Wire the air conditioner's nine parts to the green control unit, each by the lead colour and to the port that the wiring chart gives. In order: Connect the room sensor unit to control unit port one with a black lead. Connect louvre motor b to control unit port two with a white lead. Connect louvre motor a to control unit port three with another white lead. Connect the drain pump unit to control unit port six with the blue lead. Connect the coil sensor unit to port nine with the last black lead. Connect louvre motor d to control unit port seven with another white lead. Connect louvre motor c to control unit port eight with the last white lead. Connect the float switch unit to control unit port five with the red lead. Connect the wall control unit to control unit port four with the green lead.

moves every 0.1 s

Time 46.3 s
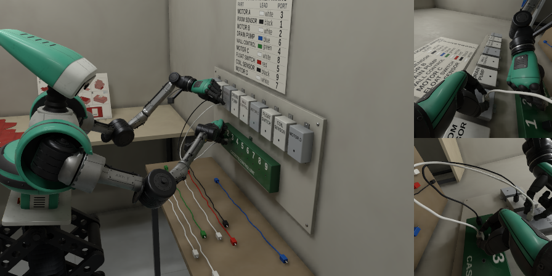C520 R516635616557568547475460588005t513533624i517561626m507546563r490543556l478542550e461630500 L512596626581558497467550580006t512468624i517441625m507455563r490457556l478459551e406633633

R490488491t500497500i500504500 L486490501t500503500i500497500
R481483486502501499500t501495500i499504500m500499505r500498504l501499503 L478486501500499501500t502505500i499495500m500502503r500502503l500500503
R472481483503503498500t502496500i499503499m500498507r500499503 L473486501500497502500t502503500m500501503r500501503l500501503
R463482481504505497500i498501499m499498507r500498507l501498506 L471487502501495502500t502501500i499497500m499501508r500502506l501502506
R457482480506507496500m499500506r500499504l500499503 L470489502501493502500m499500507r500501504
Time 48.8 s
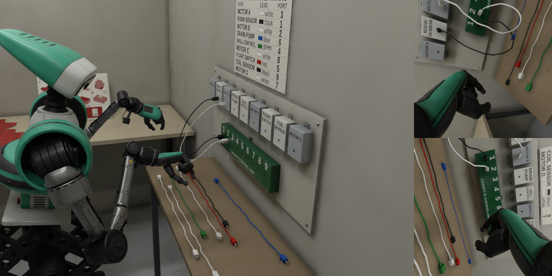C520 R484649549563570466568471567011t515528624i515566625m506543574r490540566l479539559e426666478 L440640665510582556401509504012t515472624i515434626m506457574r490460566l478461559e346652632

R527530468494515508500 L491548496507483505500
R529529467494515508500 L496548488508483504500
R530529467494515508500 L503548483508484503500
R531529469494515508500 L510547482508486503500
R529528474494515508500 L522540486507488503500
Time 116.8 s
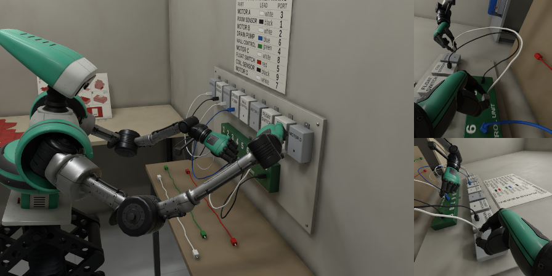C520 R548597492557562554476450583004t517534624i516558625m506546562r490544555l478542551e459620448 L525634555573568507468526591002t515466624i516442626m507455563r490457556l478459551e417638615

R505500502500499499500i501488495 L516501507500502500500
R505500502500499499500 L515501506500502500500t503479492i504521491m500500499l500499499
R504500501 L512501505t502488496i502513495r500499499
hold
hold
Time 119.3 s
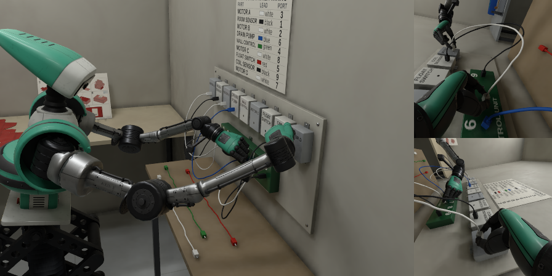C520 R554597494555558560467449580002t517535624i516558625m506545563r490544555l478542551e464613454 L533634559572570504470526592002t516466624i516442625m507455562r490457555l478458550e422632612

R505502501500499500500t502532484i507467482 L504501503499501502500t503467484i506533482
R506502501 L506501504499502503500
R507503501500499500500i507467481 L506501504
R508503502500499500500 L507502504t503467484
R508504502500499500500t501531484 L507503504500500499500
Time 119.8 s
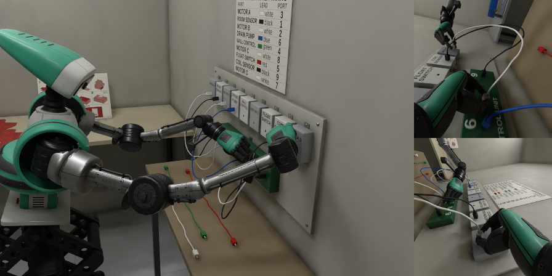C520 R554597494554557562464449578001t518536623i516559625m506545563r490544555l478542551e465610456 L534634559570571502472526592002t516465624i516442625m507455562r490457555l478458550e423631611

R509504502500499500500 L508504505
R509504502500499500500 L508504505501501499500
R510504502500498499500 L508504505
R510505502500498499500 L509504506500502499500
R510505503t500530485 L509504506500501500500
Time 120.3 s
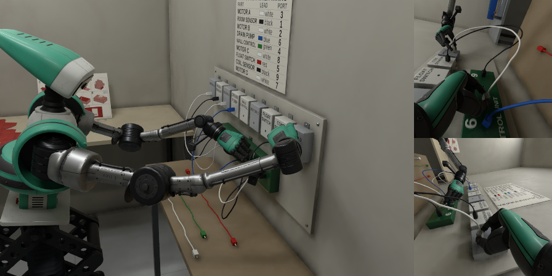C520 R555597494552556564461449577000t518537623i516560625m506545563r490544555l478542551e467605458 L534634560571570500474526593002t517465624i517442625m507455562r490457555l478458550e423631611

R510505504499503501500 L510504504500498501500
R510504504499504502500t501530485 L510504504500496501500
hold
R510505504500501500500
L507504504
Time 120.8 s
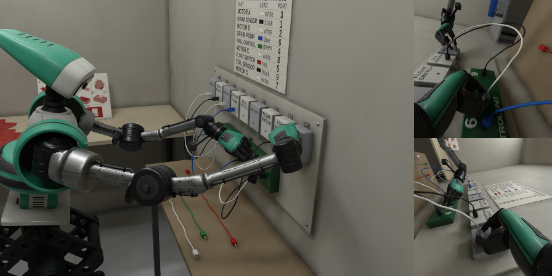C520 R556597494553557563462449578000t519537623i516559625m506545563r490544555l478542551e467606458 L535634560571571502472526592002t516465624i517442625m507455562r490457555l478458550e423631611

L507504505501500500500
hold
hold
hold
R507503502500502501500t500529486i506467483 L506503504500499501500t502469485i506533482
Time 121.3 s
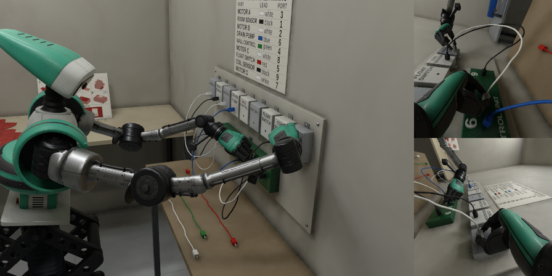C520 R556597494553557563462449578000t519537623i516559625m506545563r490544555l478542551e467606458 L535634560571571502473525593002t516465624i517442625m507455562r490457555l478458550e423630611

R506502503500504501500t500527487i506469484 L506503503500498501500t501471487i505531484
R504501503t500526488i506470485 L505502502t501472487i505530485
R502501503500503500500t499525489i505471486 L503502501t501473488i505528486
R502500502t500525489i506472487 L502502501t501474488
R501500502t500525490i505473488 L500501500500500499500t501474489i505527487
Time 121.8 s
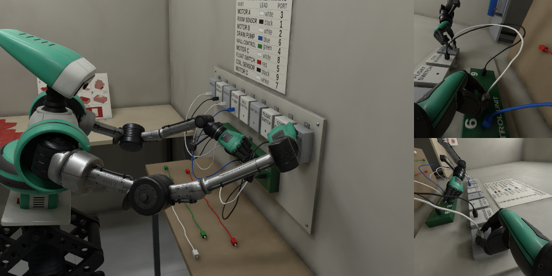C520 R556597494555557560466450579001t518535623i516559625m506545563r490544555l478542551e465611456 L535634559570571503471525592002t515465624i516442625m507455562r490457555l478458550e423631611

R499499501500501500500t500524490i505474488 L499500500
R498499501 L499500499t502475489
L499499499t501482493i504519492
Rt501522491i504478490 Lt500489497i502512496
Rt501525489i504476489
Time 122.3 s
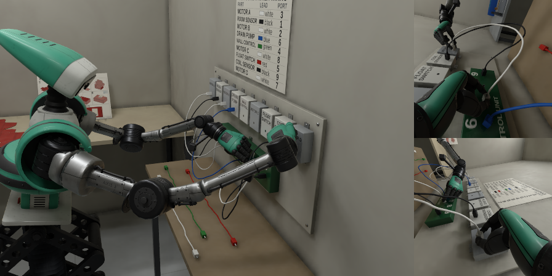C520 R555597495556558560467450580002t518535624i516558625m506545563r490544555l478542551e465612455 L535634559571571503471525592003t515466624i517442626m507455562r490457555l478458550e423631611

Rt501526489 L498500499t500486496i500514495
Lt500488496i501512496
Rt501519493i502481492 Lt501491497i501509497
Rt500507498i500493498 L500499500t501497499i501503499
R500499501t500499500i499500500 L500500500t500501500i501500500
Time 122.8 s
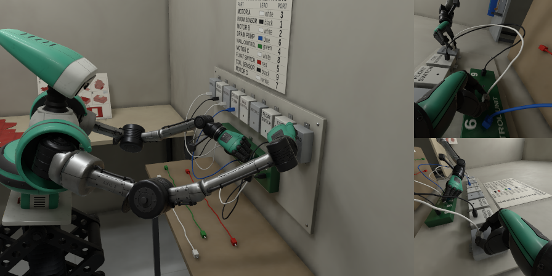C520 R555597495556557560467450580003t518534624i518559626m506545563r490544555l478542551e465612455 L535634559571571503471525592005t514467624i516441626m507455562r490457555l478458550e423631611

Rt500499500i499501500 L500500500t500501500i500499500
R500499499t500499500i500502500 L499499500t500502500i500498500
R495494494t500499500i500502500 L493493500t500502500i499498500
R489489488t500497500i500504500 L484486499t500504500i499495500m500500502r500501501l500501501
R482485483498503500500 L474480496499498497500t500503500i499495500m500503504r500503503l501503503
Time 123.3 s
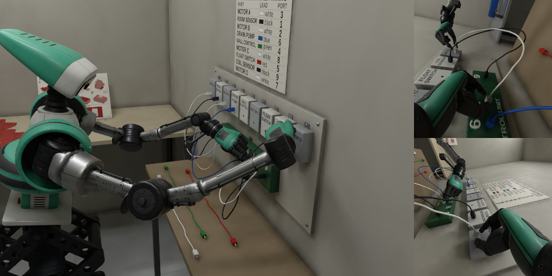C520 R554595492556558560467450580007t518531624i517562626m506545563r490544555l478542551e464612454 L532631559571571502471526592009t514471624i516438626m507455563r490457555l478458551e422632613

R479485481497505501500t499498500i499503500m500499502r500499502l500499501 L466478493498496494500t501501500m500501505r500501505l500502504
R478487481496507501500t498499500m500499506r500499504l500499503 L458478488497493490500m499501507r500501504l501501506
R478488481495509502500t498499500i499501499m500498507r500498504l501498505 L454479485497492488500m499500506r500501506l501501505
R477490481494510502500t498499500i499500499m500499507r500498506l501497504 L451479483496491487500m499499504r500501505
R477491481493510502500i499500500m500500505r500499504l501498504 L451479483496490487500m500500502r500500504l500500502
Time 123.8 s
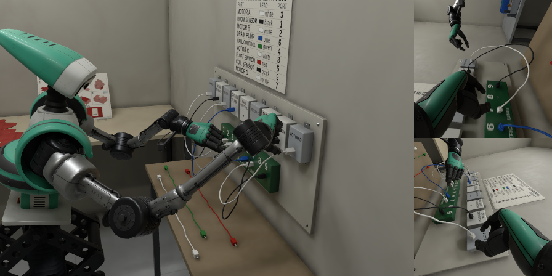C520 R541588481563564544481457588010t516529624i516565625m506542571r490541562l478539556e456618441 L508619552583555509465537586012t515472624i515434626m506456571r490460564l479461558e411643618

R477495481493511503500r500501503l501499504e478502472 L450482483496489486500m500500502r500500502l500500502e476534482
R477501480493512503500r500500502l500501503 L450486484496488487500m500500502
R475512479493512503500m500501502r500500502l500500502 L452494489497485489500m500500502r500500501
R475523479493513503500 L455501495498483491500e474524480
R476534480494513503500r500499501 L461510501499482494500e477517489
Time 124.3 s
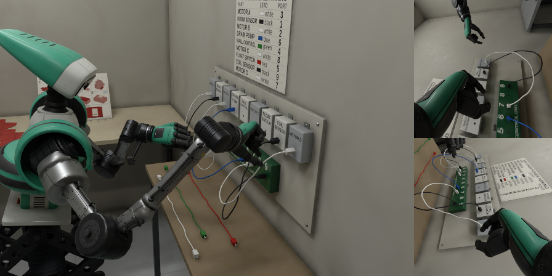C520 R529594469567571521504469595011t515529624i516565626m506544574r490541565l478539560e442621427 L484615547588539528455550574011t515472624i515434626m506457574r490460566l479461560e397659608

R478541481494512502500r500499501e467532492 L467517506500481497500e478515489
R480547482495511503500 L474523510500481500500
R482549483496511503500 L479526512500482502500
R483551484496510503500 L484528513501483503500
R484552485496509503500 L486529515501484504500
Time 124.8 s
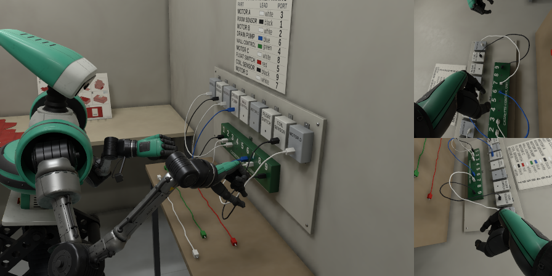C520 R520615461567574504522476595011t515529624i516565626m506544574r490540566l479539560e425640427 L472625553577539551436550558011t515472624i515434626m506457574r490460566l479461560e385666603

R486552486496509503500 L488531516501484505500
R486552488497509503500 L490532518501484505500
R485552490497509503500 L490532520501484506500
R484552491496509503500 L489532522500484507500
R483550494496510504500 L487532526500483507500e479505494
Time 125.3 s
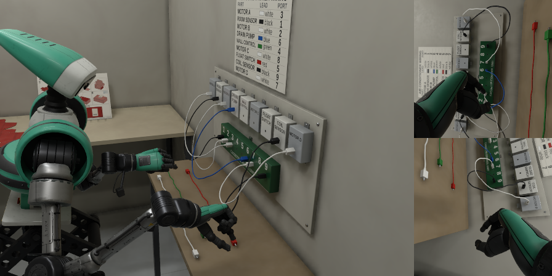C520 R511646453562577487540484590011t515529624i516565626m506544574r490540566l479539560e406654434 L465644565553546571416542535011t515472624i515434626m506457574r490460566l479461560e375669600

R482549498496511505500 L486532530500483508500e479504496
R481545503496512507500 L485531534499483509500e481502500
R481541508495512508500 L485529537498483509500e483500504
R481535514495513509500 L484526541498484510500e483499506
R480530519495513510500 L482524543497485511500e482499508
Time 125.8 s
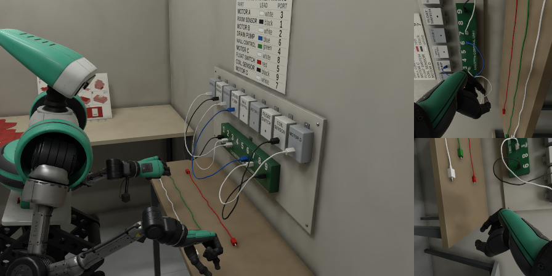C520 R501668456547582468560497580011t515529624i516565626m506544574r490540566l479539560e391659441 L455659585522555581404528508011t515472624i515434626m506457574r490460566l479461560e365670601

R480521525495513511500 L481521546496486511500e483498510
R481514529495513511500e505509514 L482517547496487510500e483497512
R482508533496513511500 L482514549496488511500e484496514
R482504537496513512500 L482512550495489511500e485494514
R483502539495513511500 L483511550495489511500e485494514
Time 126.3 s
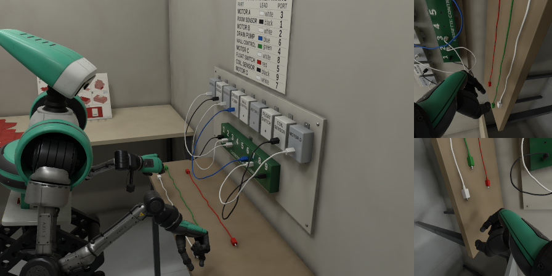C520 R491674470523586454574515565011t515528624i516565626m506544574r490540566l479539560e394664448 L445667607496562578402511486011t515472624i515434626m506457574r490460566l479461560e356668608

R484502540495514509500 L485511550495490510500e487493514
R487503541495515504500 L489511548495491508500e490494513
R491503541494514499500 L493511545495492506500
R498503536494512493500 L500509534496495503500
R504503528494509489500 L506507522
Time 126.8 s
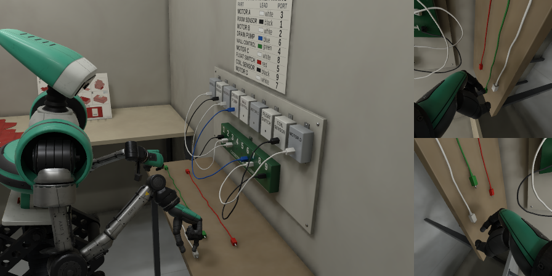C520 R485675490507581442588522543011t515528624i516565626m506544574r490540566l479539560e404668459 L440673630477567570404496472011t515472624i515434626m506457574r490460566l479461560e351665614

R507503521494507486500 L511505512499500498500
R508503517495506485500 L512504507498501497500
R508503516495505485500 L512503505498502497500
R508502514495504487500 L511503504499502497500
R505501509497503492500 L507502503
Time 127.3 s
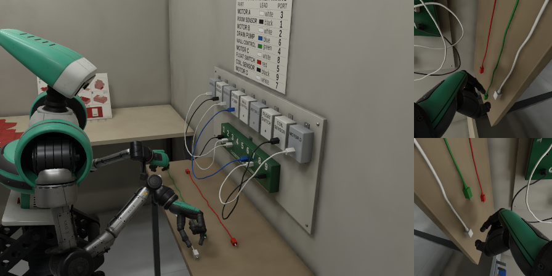C520 R490676500521571432595502531011t515528624i516565626m506544574r490540566l479539560e406669463 L446676635481570569404499473011t515472624i515434626m506457574r490460566l479461560e353665615

hold
hold
hold
hold
R500508499 L500507499500497499500
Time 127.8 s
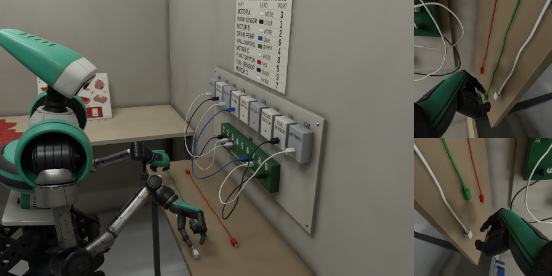C520 R490677500521571432595500530011t515528624i516565626m506544574r490540566l479539560e406669464 L446676635481570569404500473011t515472624i515434626m506457574r490460566l479461560e353665615

R499515499 L500513498500495499500
R499517499 L500516498500496500500
R500514500 L500514499500498500500
R500513500 L500513500
R500510500 L500510500
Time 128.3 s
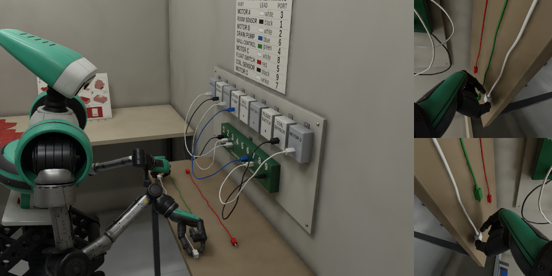C520 R490685500521571432595501530011t515528624i516565626m506544574r490540566l479539560e404669462 L446684634478570567405500468011t515472624i515434626m506457574r490460566l479461560e353666612

R499506500 L500506500
hold
L500500500
hold
Rt500501501i500496500 Lt500498500i500504499
Rt500504501i500494500 Lt500496500i500507499
Rt500504500
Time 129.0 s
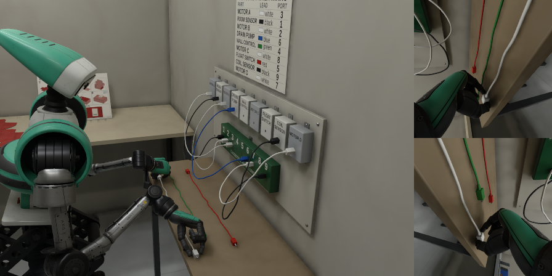C520 R489685500521571432595500530009t514529625i515564626m506544574r490540566l479539560e403669462 L446685634478570567405501468008t514470624i515437625m506457574r490460566l479461560e352666612

Rt501502499i501497499 Lt500496500i500504500
Rt501513496i502486496m500500498r500500499l500500499 Lt501500500i500501500
Rt502521493i504478492m500500497r500500497l501500497 Lt501491497i501508497m500500499r500500499l500500499
Rt503529488i505471486m500500497 Lt501487496i502512496m500500497r500500497l501500497
Rt503526489i505472487m500500497r500500497l501501497
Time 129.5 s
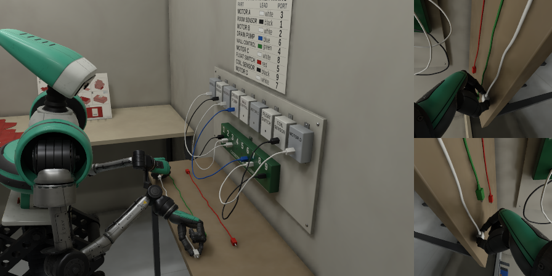C520 R489685500521570432595500530002t515535624i516559625m506544572r490540564l479539558e403669462 L446685634478570567405501468003t515467624i516441625m506457573r490460565l479461559e352666612

R500501500t503523491i504475489m500500497r500500497l501501497 Lt501489497i502511496m500500497r500500497l501499497
Rt503519493i503478491m500500497 Lm500500497r500500497l501500497
Rt503517494i502481492m500500497r500500497l500500498 Lm500500497l500500498
Rt503514495i502484494m500500497l500500498 Lm500500497r500500497l500500498
Rt502512496i502486495m500500497r500501497l500500498
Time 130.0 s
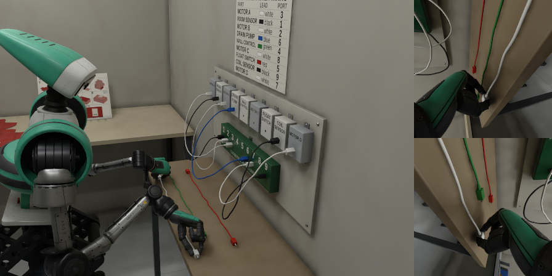C520 R489685500521570432595500530002t515535624i516559625m507544567r490540559l479540554e403669462 L446685634478570568405501468003t515467624i516442625m506456568r490460560l479461555e352666612

Rt502510497i502488496m500500497l500501498 Lm500500497r500499497l500499498
Rt502510497i502489496m500500497
R500499500t502513496i502486495m500501498r499501499l500501499 L500498500m500500497r500499498l500499498
R499490500t503522491i504478490r499502500l500501500 L499490499
R497479500t503524490i504476489r499502499 L499480499
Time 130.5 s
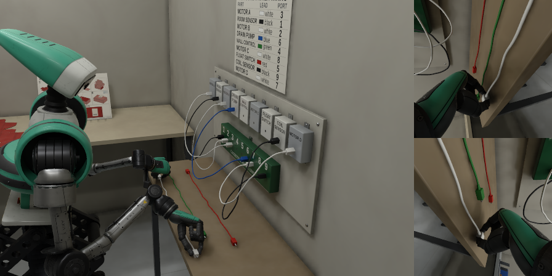C520 R489684500521571432595501530003t515534624i517559625m507545563r490542557l478541551e403669462 L446683634478570567405501468003t515467624i516442625m507456564r491459557l479459552e353666612

R492469503499500500500t502516495i502484494m500500499l500501499 L496472497502499500500t502488496m500499498r499499499l500499499
R485465507498500500500t503511496i498487495e509501507 L493471495503499501500
R473466514497500499500t505513496i499485494e499504516 L489479492505497501500t502487496i502512496m500499499r499499499
R464470519496500499500t505516494i501483493e489506524 L486487489507496501500t502484495i502515495r500499499
R463472525495498499500t504520493i503481492 L486490479508498499500t502487496i502513496
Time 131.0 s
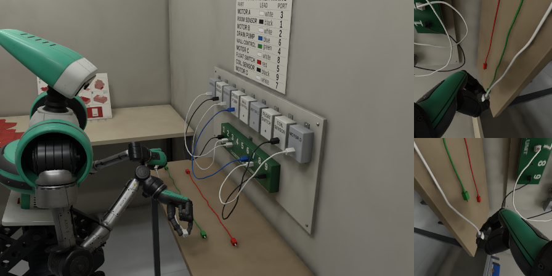C520 R479668505522568430595500531003t516534624i516559625m507545562r490543556l478542551e403670469 L442672631475566571406502465003t515466624i516441625m507455563r490458556l478458551e354666612

R470473527495494498500t503523491i503478491 L489488468509501496500t502485495i502516494
R488475525496490498500t503525490i504476489 L497484458508505493500t502482493i503519492e497506482
R504477521497487499500t504527488i500472486 L504479453506508490500t503479492i504521491e500507479
R515479517498485500500t508526489i495473486e521498507 L509476451505511488500t503476490i505524489
R520482515499485500500t512523491i501475488e524496501 L511476451505512488500t503474489i505526487
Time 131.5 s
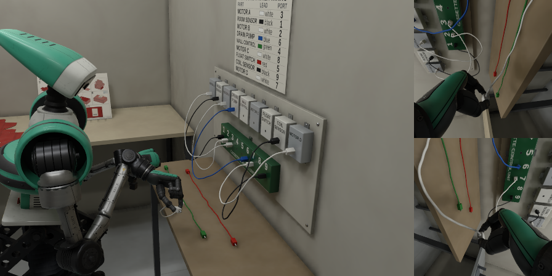C520 R475655517537563432588501548001t511536623i517558625m507545562r490543556l478542551e408671476 L441662610492558581405520476002t515465623i516442625m507455563r490457556l478458551e354668605

R524483513500485499500t512527488i504473487 L512476452504513488500
R526483512500484499500i505474487 L513475453503513488500
R526484511501484500500t504528487 L514475454503514488500t504474489
R526484510501483500500 L515474455503515488500
R524485509501483500500 L517473457502516488500
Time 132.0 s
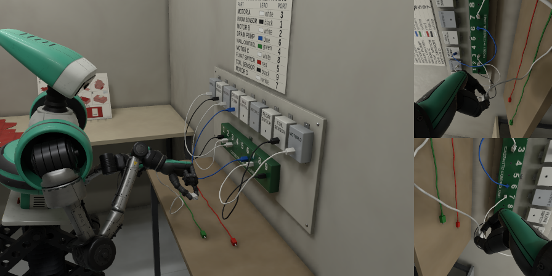C520 R489647524554563444571501570002t520535624i516558625m507545562r490543556l478542551e419668476 L449649586524551583409541501002t515465624i517442625m507455563r490457556l478458551e361670599

R522486508502482500500t500527488 L519471459502516489500e525500496
R519487506503482500500 L522469463501517491500e531498500
R517488505503482500500 L524468466500518492500e531497500
R513489504504482501500 L526466470499519494500
R509490503504481501500 L527465475499519495500
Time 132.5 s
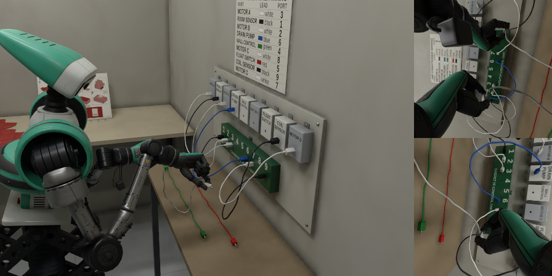C520 R499640528568565467545498589002t520535624i516559625m507545562r490543556l478542551e424666473 L462632566555544571421554528002t515465624i517442625m507455563r490457556l478458551e375670597

R505491501505482501500t499527488i505473487 L529464480498519496500
R502493499505482502500 L530464484498520498500e532490503
R499495498505483502500 L531464489497520500500e543482518
R496496498505483502500 L532464493497520501500e550471533
R495497497505484503500 L533465497497520502500e549461543
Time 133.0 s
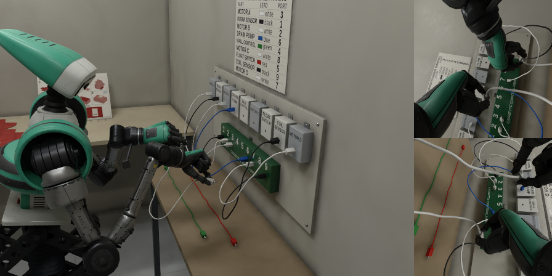C520 R500637529572569492518492598002t519535624i516559625m507545562r490543556l478542551e425665467 L477616558574544550433557548002t515465624i517442625m507455563r490457556l478458551e395662602

R495497497505484503500 L533465499497520502500e541460539
R498498498505485503500 L534466501497519503500e530466527
R501498499505485503500t499526488 L535468501497519503500e524470517
R507498501505486502500 L538470501497519503500
R514498505505486502500t499524490i505475488 L540474503498520504500
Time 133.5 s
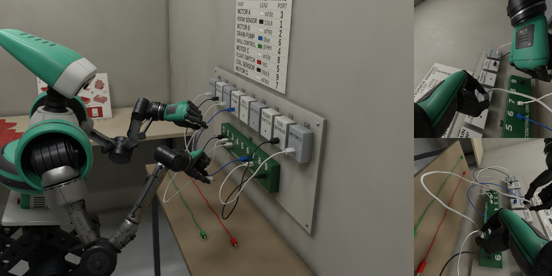C520 R499636529566572521489482598002t517535624i516558625m507545562r490543556l478542551e426664464 L497598556584550519451556567002t515465624i517442625m507455563r490457556l478458551e411644615

R526498510505488501500t500522491i505477489 L543480505499519504500
R537498514504490500500t501519493i504480492r500500499e527488514 L545487507499518504500
R545499518503493500500t501521492i504477490e531486519 L543495508499515504500
R547499519503495499500t503525490i505475488e531483520 L538500509500512504500
R542499517502497499500t504527488i502472486e526484517 L530505508500509503500t505474489
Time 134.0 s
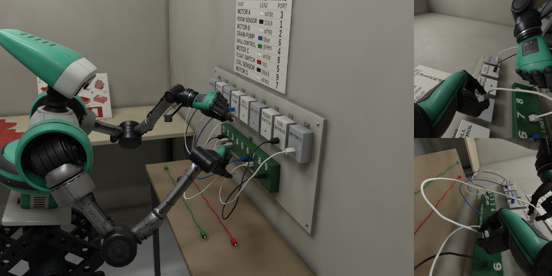C520 R518635537561571536473475593001t512535623i519558625m507545562r490543555l478542550e440657471 L518594558582558496467552579002t515466624i517442625m507455563r490457556l478458551e420629619

R534498513t507527488 L523504506500506502500
R525499510500500499500t508527488i505473487 L517504505500504502500
R520500508501500498500t509527488 L513502503501504501500t505477491i504522490
R517500507 L511502503501503501500t504485495i502515494
R514500506t507520493i504480492 L509502502500502501500t503489497i502510497
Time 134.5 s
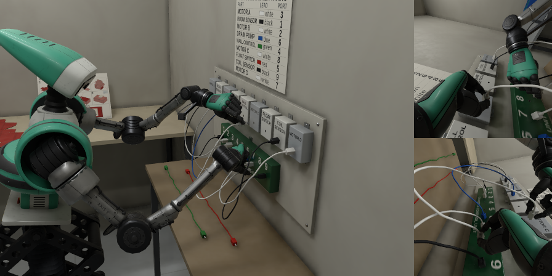C520 R532635543561569539471474592002t513535624i516558625m507545562r490543555l478542550e448651477 L527596560579560490472550582002t516466624i516442625m507455563r490457556l478458551e423624618

R508499503t505512497i502488496 L505501501
R502499501
Rt504512496i498487495 Lt501489496
hold
R500500500500499500500 L500500501
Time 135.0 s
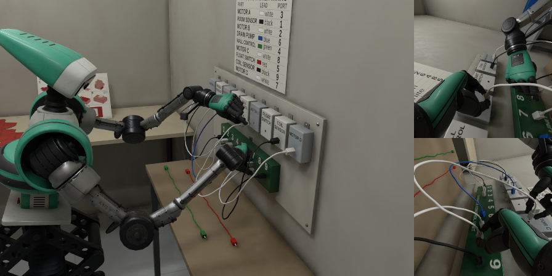C520 R534635544562569539471474592003t517534624i516559625m507545562r490543555l478542550e449650477 L529596560579561489473550582003t517466624i516441625m507455563r490457556l478458551e423624617

R500500500
R501500500500499500500 L501500501501501499500
R503499500500497499500 L504500502502504496500
R505499500500496499500 L506501504502504495500
R505499501 L505501503501503497500
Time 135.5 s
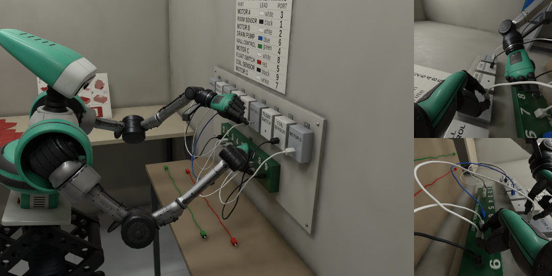C520 R535635544560568541467474591003t517534624i516559625m507545562r490543555l478542550e451648478 L530597561581558487478549584003t517466624i516441625m507455563r490457556l478458551e423624617

R504500501 L504500502
R503500501 L503499501
R503499501 L502499501t500489497i502512496e501495503
R503499501 L503500501e500494506
R503500501 L504500502500499500500e500494505
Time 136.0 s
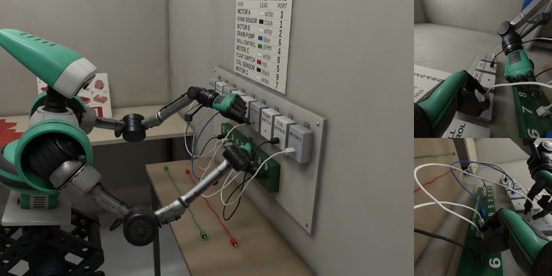C520 R537635544560568542467474591003t517534624i516559625m507545562r490543555l478542550e452647479 L532597562581557487479549585003t516466624i517441625m507455563r490457556l478458551e424622618

R504501500500499500500t500513496i501488496 L504501502t500486495i501514494
R504501500t500514495i502487495 L504501502500500499500t500483494i502517493
Rt500517494i502484494 Lt501480493i503520492
Rt501520493i503480492 Lt501478491i504522490
Rt501522491i504478490 Lt502475490i505525488
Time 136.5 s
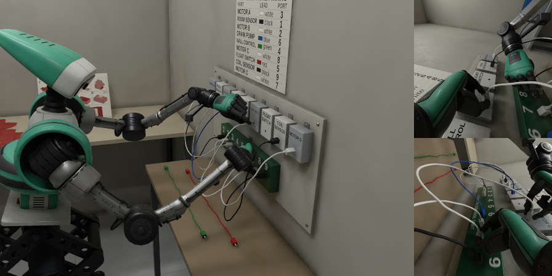C520 R538635545560568542466474590002t517534624i516559625m507545562r490543555l478542550e452647479 L532597562581556486480549585002t517466624i516442625m507455563r490457556l478458551e424622618

R503501500t502525490i505475489 Lt502474489i505526487
R503501500500500500500t502530486i506470485 Lt502471487i505529485
R504501500500499500500t503533484i507468483 L504501501500499501500t502469485i506531483
R505502500i507468482 L506502502500499502500
R506502500500499501500i507467482 L507502503t502469485
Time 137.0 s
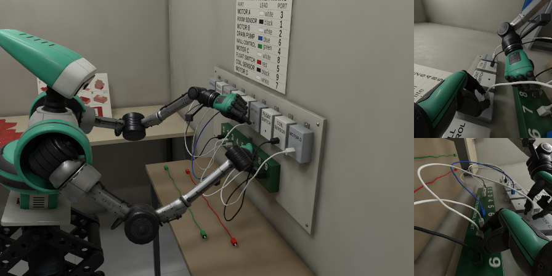C520 R538635545559568543465474590001t517535624i516558625m507545562r490543555l478542550e453646479 L533597562581557487479549584002t517465623i516442625m507455563r490457556l478458551e424621618

R507502500500498501500t502533484 L507503503
R508503500 L508503503i506532482
R508503500500499500500 L508504504500500499500
R509503500500499500500 L508504505
R509503500500499500500 L509505505500501499500
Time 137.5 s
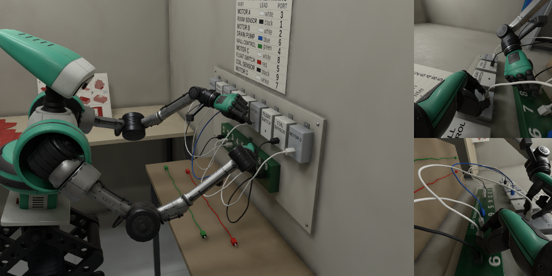C520 R539635544557568545462474588001t517535624i516558625m507545562r490543555l478542550e454644479 L533597562581557486480549585001t517465623i517442625m507455563r490457556l478458551e424621618

R509504500500498499500 L510505505500501499500
R510504500 L510505505500501499500
R510504501500501500500 L510504504500499500500
R510503502499504501500 L511504504500497502500
hold
